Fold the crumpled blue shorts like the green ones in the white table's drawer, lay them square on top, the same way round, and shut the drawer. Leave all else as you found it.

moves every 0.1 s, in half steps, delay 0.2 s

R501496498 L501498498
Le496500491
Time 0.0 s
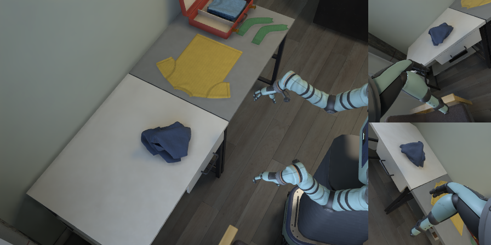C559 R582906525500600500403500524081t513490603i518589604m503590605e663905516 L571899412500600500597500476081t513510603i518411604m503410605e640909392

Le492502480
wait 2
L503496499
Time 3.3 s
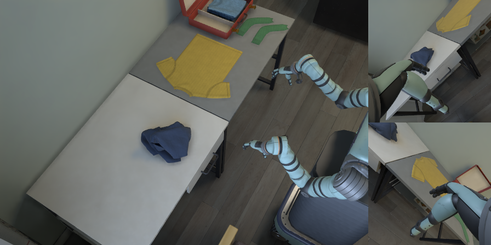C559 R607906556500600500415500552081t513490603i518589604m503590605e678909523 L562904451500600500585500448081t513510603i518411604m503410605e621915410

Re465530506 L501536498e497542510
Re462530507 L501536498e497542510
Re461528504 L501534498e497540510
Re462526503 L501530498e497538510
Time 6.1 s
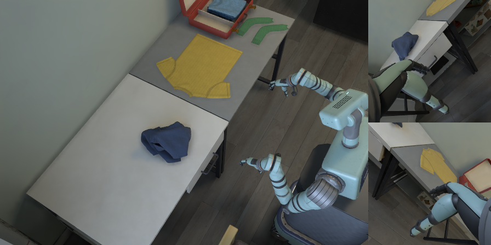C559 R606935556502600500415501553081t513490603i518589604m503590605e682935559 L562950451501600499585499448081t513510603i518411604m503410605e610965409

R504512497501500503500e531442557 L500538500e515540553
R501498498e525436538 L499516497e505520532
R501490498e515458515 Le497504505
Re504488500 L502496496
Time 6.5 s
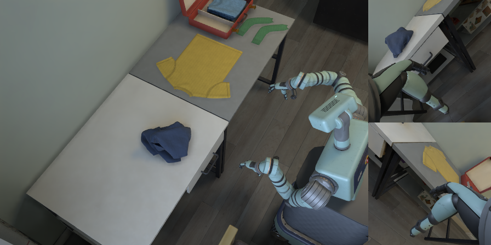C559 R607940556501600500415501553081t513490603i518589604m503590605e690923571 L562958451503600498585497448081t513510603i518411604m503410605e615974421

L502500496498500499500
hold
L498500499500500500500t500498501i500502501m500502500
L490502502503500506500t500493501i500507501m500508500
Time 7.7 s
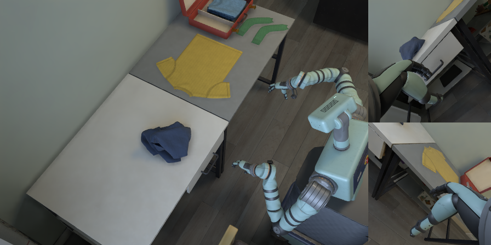C559 R607939556500600500415500553081t513490603i518589604m503590605e691921572 L547963457473595516581531450047t513490605i518430605m504429605e596970379

L454518514518500530500t500499500i500501500m500502500
L455518517518500530500i500501500m500502500
L455518517518502530500
L456518515520502531500e503500495
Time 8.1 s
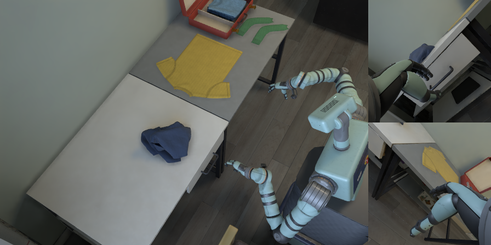C559 R607939556500600500415500553081t513490603i518589604m503590605e690921572 L536967461454584528572554457041t513486604i518433605m504432605e596968372

L456518515519500528500e510506507
L464516512515500524500e514512516
L476510507511500517500
L489506503506500510500
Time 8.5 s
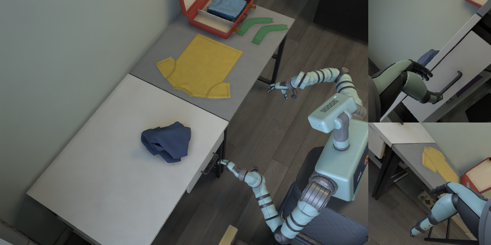C559 R607939556500600500415500553081t513490603i518589604m503590605e690921572 L526971465438569538559573464043t513488605i518433605m504433605e597969373

L497500501
hold
hold
hold
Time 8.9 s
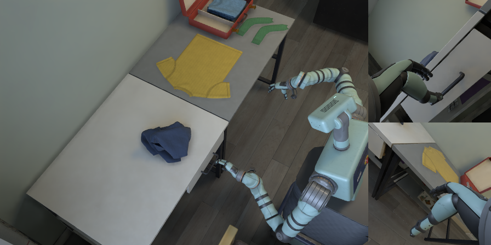C559 R607939556500600500415500553081t513490603i518589604m503590605e690921572 L524972466435565540555576466043t513488605i518433605m504433605e599970374

hold
L501496498
hold
L502496496
hold
L501496498
hold
L500498500t500495500i500505500m500505500
L497502501
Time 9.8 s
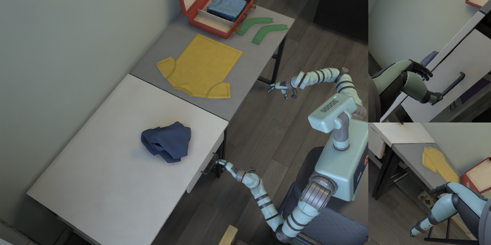C559 R607939556501600500415500553081t513490603i518589604m503590605e690921572 L525971466435565540555576466043t513488605i518433605m504433605e599970374

L495506502i500505500m500505500
L494506503t500499500i500501500m499500500
L494504503502502501500t500491498i500506499m500503499
L494504503t500498500i500502500m500502500
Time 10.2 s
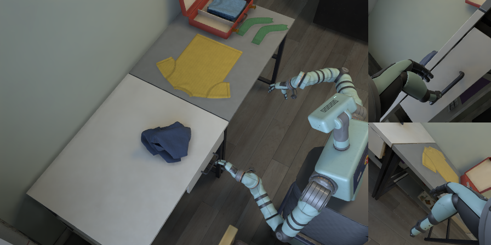C559 R607939556501600500415500553081t513490603i518589604m503590605e690921572 L523973466435565540555576466034t513484605i518438605m503438605e599970375

L495506502t500494499i500505499m500503500
L496504503t500503501i500499501m500499501
L494504503t500502500i500499500m500500501
L494506503
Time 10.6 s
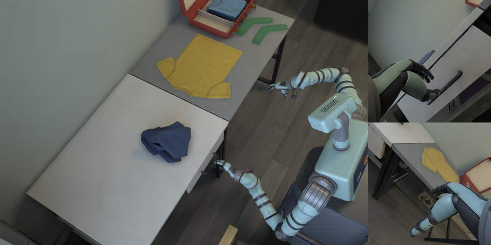C559 R607939556501600500415500553081t513490603i518589604m503590605e690921572 L522974467435564541555577466026t513479604i518442605m503440605e598971376

L494506503t500501500m500501500
L495504502
L495504502
L494504503
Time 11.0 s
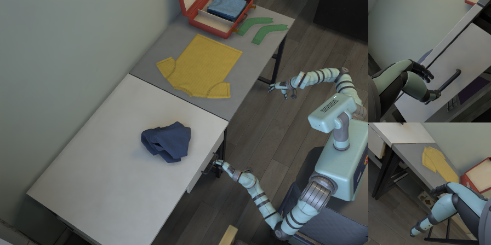C559 R607939556501600500415500553081t513490603i518589604m503590605e690921572 L520976468435564541555577466029t513482604i518440605m503440606e598971378

L494504503
L494504503
L494504503
L495504502
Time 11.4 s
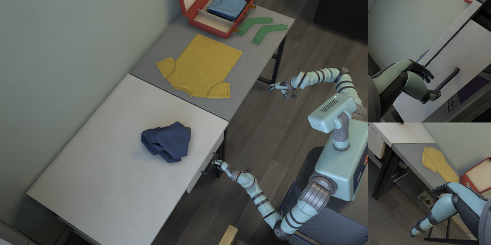C559 R607939556501600500415500553081t513490603i518589604m503590605e690921572 L519978469435564541555577466029t513482604i518440605m503440606e597971380

L495504502
L494504503
L494504503
L494504503
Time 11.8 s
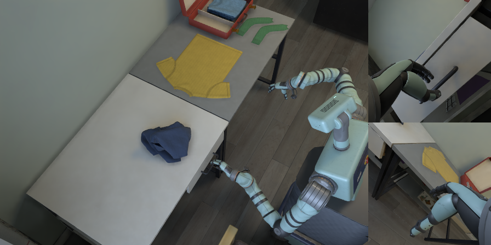C559 R607939556501600500415500553081t513490603i518589604m503590605e690921572 L517980470435564541555577466029t513482604i518440605m503440606e597971381

L494504503
L494504503
L495504502
L495504502e492498507
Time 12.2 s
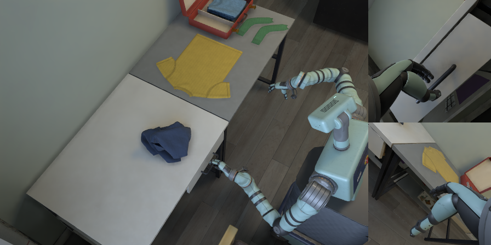C559 R607939556501600500415500553081t513490603i518589604m503590605e690921572 L515981471435564541555577466029t513482604i518440605m503440606e597972383

L494504503e491498509
L494502503e493498510
L497500501
hold
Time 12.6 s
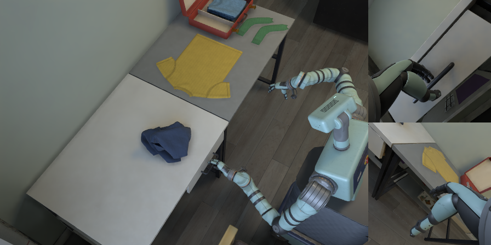C559 R607939556501600500415500553081t513490603i518589604m503590605e690921572 L514983472435564541555577466029t513482604i518440605m503440606e596972384

L501498498
hold
Lt500498500i500501500m500503499
Lt500496500i500504500m500506499
Lt500496500m500505500
Lt500496500i500504500m500504500
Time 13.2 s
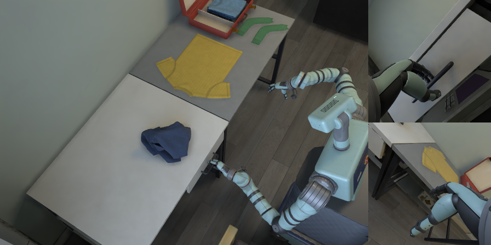C559 R607939556501600500415500553081t513490603i518589604m503590605e691921572 L514983472435564541555577466027t513481604i518441605m503442605e596971384

Lt500497500i500504500m500504500
Lt500497500i500504500m500505500
Lt500497500i500504500m500505500
Lt500496500i500504500m500505500
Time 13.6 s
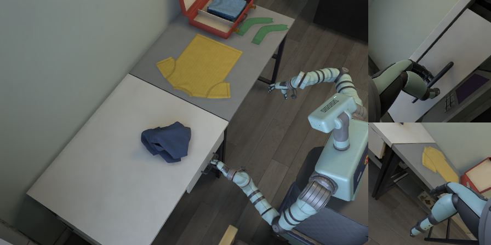C559 R607939556501600500415500553081t513490603i518589604m503590605e691921572 L514983472435564541555577466017t513476604i518446605m503447605e596971384

Li500504500m500505500
Lt500496500i500504500m500505500
Lt499496500i500504500m500505500
Lt499496500i500505500m500504500
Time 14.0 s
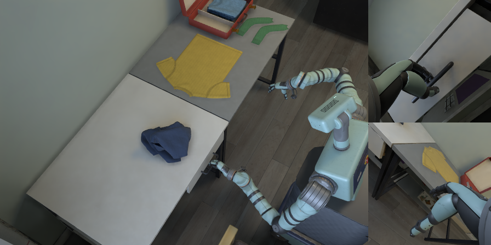C559 R607939556501600500415500553081t513490603i518589604m503590605e691921572 L514983472435564541555577466008t513473604i518451605m503454605e596971384

Lt500496500i500505500m500501500
Lt500496500
Li500500499
L501496498t501490496i499509496m501505497
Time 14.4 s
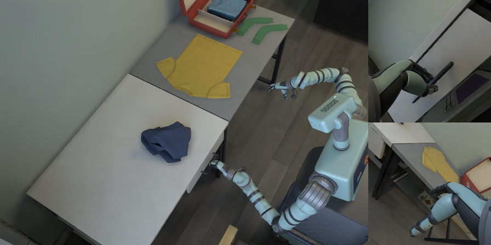C559 R607939556501600500415500553081t513490603i518589604m503590605e691921572 L514983473435564541555577466000t513468604i518454606m503456606e595971385

Lt503479490i498516492m501510495
Lt504470483i498522488m501512493
Lt504472484i497520489
Lm500508496
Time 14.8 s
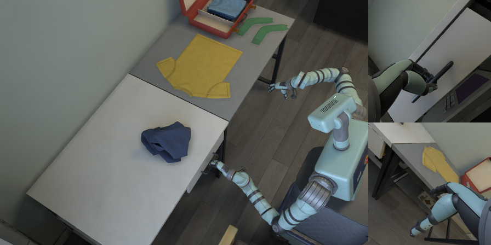C559 R606939556501600500415500553081t513490603i518589604m503590605e691921572 L513983473435564541555576466000t513465603i520458604m504460604e595971385

hold
hold
L507492495
L515492492
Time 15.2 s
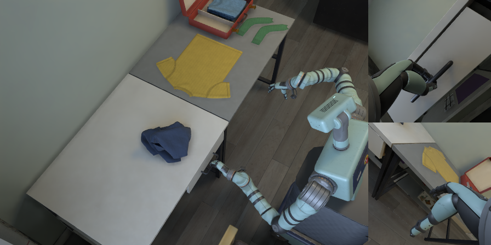C559 R606939556501600500415500553081t513490603i518589604m503590605e691921572 L513984473435564541555576466000t514464603i518458604m506461604e596971385

L526492485
L536492479
L540492476
R504496497 L543492475
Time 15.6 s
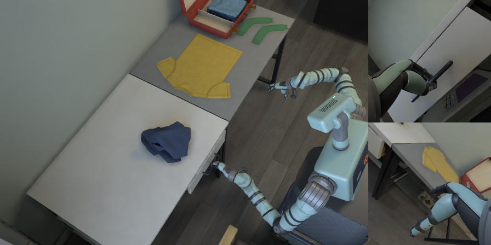C559 R606939556501600500415500553081t513490603i518589604m503590605e691921572 L517984470435565540555576466000t514464603i518457604m506460604e599972382

L543492475
L543492475
L543492475
L543492475
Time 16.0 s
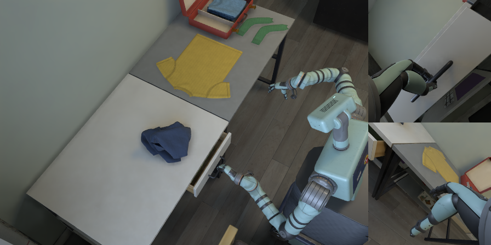C559 R607939556501600500415500553081t513490603i518589604m503590605e691921572 L525984465435565540555576466000t514464603i518457604m506460604e606973377

L543492475
L543492475
L543492475
L544492473
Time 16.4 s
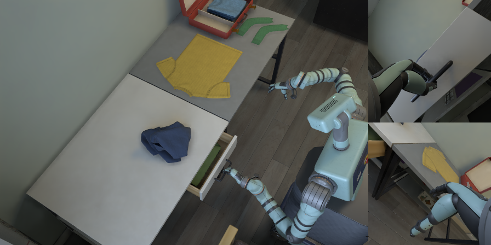C559 R607939556501600500415500553081t513490603i518589604m503590605e691921572 L533984461435565540555576466000t514464603i518457604m506460604e614973372

L544492473
L543492475
L543492475
L543492475
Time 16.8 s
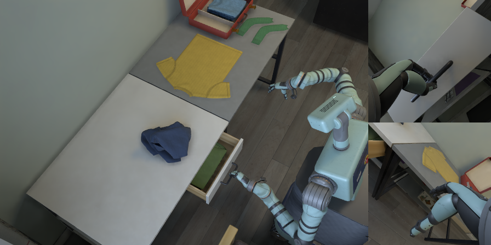C559 R607939556501600500415500553081t513490603i518589604m503590605e691921572 L541984456435565540555576466000t514464603i518457604m506460604e623972367

L543492475
L543492475
L543494475
L544494473
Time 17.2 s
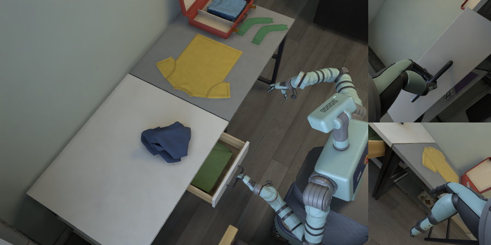C559 R607939556501600500415500553081t513490603i518589604m503590605e691921572 L549984451435565540555576466000t514464603i518457604m506460604e632970364

L544492473
L543494475
L543494475
L543494475
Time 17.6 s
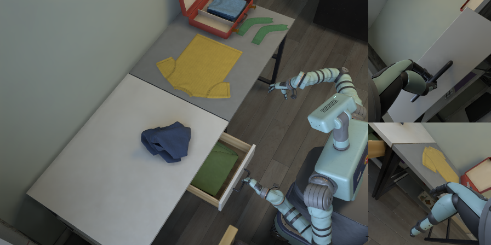C559 R607939556501600500415500553081t513490603i518589604m503590605e691921572 L557984446435564540555576466000t514464603i518457604m506460604e642967361

L543494475
L543494475
L539494478
L533494481
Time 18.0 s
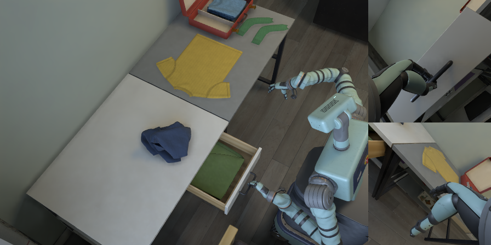C559 R607939556501600500415500553081t513490603i518589604m503590605e691921572 L565984441435564540555576466000t514464603i518457604m506460604e652962359

L523494487
L514494494
L509494496
hold
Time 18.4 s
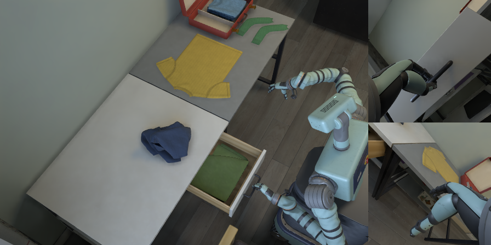C559 R607939556501600500415500553081t513490603i518589604m503590605e690921572 L568984439435564541555577466000t514464603i518457604m506460604e654959356

hold
L508494498
L512494495
L515492492
L516494491
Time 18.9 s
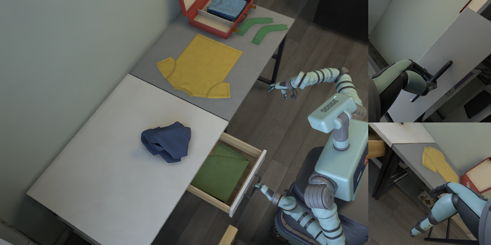C559 R607939556501600500415500553081t513490603i518589604m503590605e690921572 L569984438435564541555576466000t514464603i518457604m506460604e654959355

L516494491
L518494492
L518494492
L516494491
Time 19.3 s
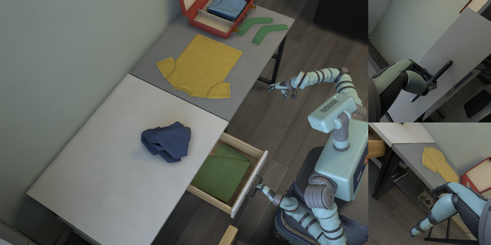C559 R607939556501600500415500553081t513490603i518589604m503590605e691921572 L571984437435564541555577466000t514464603i518457604m506460604e655957353

L515494492
L515494492
L516494491
L518492492
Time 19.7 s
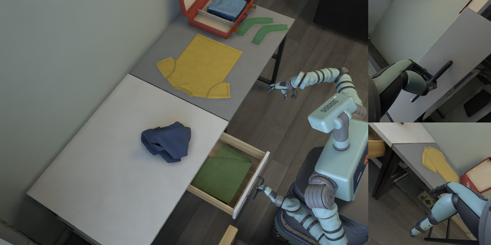C559 R607939556501600500415500553081t513490603i518589604m503590605e690921572 L573984436435564541555577466000t514463603i518457604m506460604e655956351

L518492492
L515494492
L515494492
L516492491
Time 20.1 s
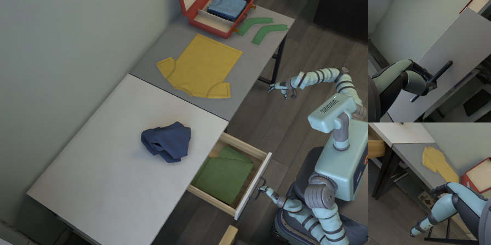C559 R607939556501600500415500553081t513490603i518589604m503590605e690921572 L575984434435564541555577466000t514463603i518457604m506460604e656953349

L518492492
L518494492
L516492491
L515492492
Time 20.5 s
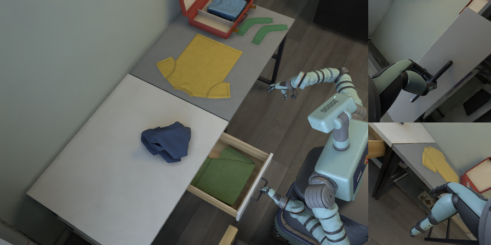C559 R607939556501600500415500553081t513490603i518589604m503590605e690921572 L578984433435564541555577466000t514464603i518457604m506460604e656952347

L517492493
L518492492
L518492492
L518492492
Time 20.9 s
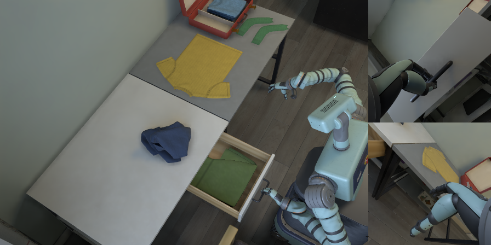C559 R606939556501600500415500553081t513490603i518589604m503590605e690921572 L580984432435564541555576466000t514464603i518457604m506460604e656950345

L518492492
L515492492
L515492492
L518492492
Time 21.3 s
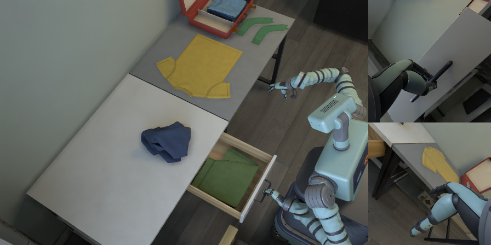C559 R607939556501600500415500553081t513490603i518589604m503590605e690921572 L582984431435564541555577466000t514464603i518457604m506460604e657948344

L518492492
L518492492
L518492492
L517492493
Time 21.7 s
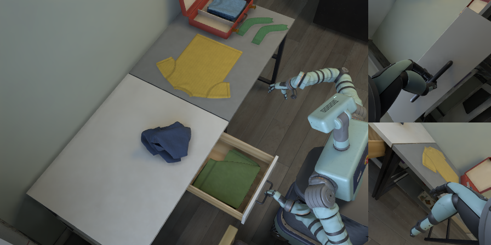C559 R607939556501600500415500553081t513490603i518589604m503590605e690921572 L584984429435564541555577466000t514464603i518457604m506460604e657946342

L515492492
L518492492
L518492492
L515492492
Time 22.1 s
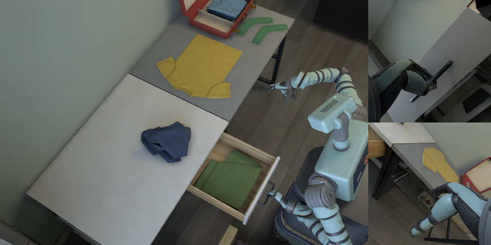C559 R607939556501600500415500553081t513490603i518589604m503590605e690921572 L586984428435564541555576466000t514464603i518457604m506460604e657945341

L514492494
L512492495
hold
L508492498
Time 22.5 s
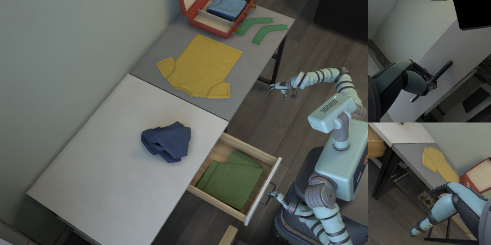C559 R607939556501600500415500553081t513490603i518589604m503590605e690921572 L588984427435564541555576466000t514464603i518457604m506461604e657943340

hold
R499496493499498502500
R493496478501492503500
R484496462502484505500
R475496444501478507500
R470494432500474509500
